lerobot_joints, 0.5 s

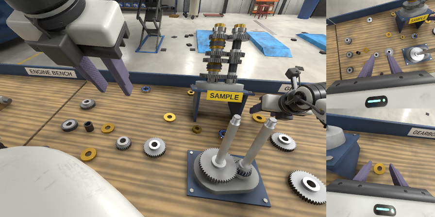R joints 81 -4 -82 36 -112 48 16, 747 55 40, 58 31 -76, 47 -88 0, 66. L joints 147 72 -89 140 -63 113 95, 285 314 276, 40 21 -89, 46 -89 0, 47. Torso joints 315. Base. Head 40 40. Camera 135 55 453, 58 49 -64, 65 -76 0
{"right_j1.pos": 80.9, "right_j2.pos": -4.0, "right_j3.pos": -82.1, "right_j4.pos": 35.9, "right_j5.pos": -112.4, "right_j6.pos": 47.6, "right_j7.pos": 15.7, "right_grip.pos": 52, "left_j1.pos": 147.2, "left_j2.pos": 72.1, "left_j3.pos": -89.4, "left_j4.pos": 140.2, "left_j5.pos": -62.8, "left_j6.pos": 113.5, "left_j7.pos": 95.1, "left_grip.pos": 36, "t1.pos": 314.7, "forward.pos": 0.0, "left.pos": 0.0, "turn_left.pos": 0.0, "pan.pos": 40.2, "tilt.pos": 40.2}

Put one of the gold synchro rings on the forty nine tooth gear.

{"right_j1.pos": 79.2, "right_j2.pos": -4.6, "right_j3.pos": -82.6, "right_j4.pos": 34.4, "right_j5.pos": -112.8, "right_j6.pos": 45.7, "right_j7.pos": 15.1, "right_grip.pos": 52, "left_j1.pos": 147.2, "left_j2.pos": 72.2, "left_j3.pos": -89.4, "left_j4.pos": 140.2, "left_j5.pos": -62.7, "left_j6.pos": 113.5, "left_j7.pos": 95.2, "left_grip.pos": 36, "t1.pos": 314.7, "forward.pos": 0.0, "left.pos": 0.0, "turn_left.pos": 0.0, "pan.pos": 40.1, "tilt.pos": 40.2}
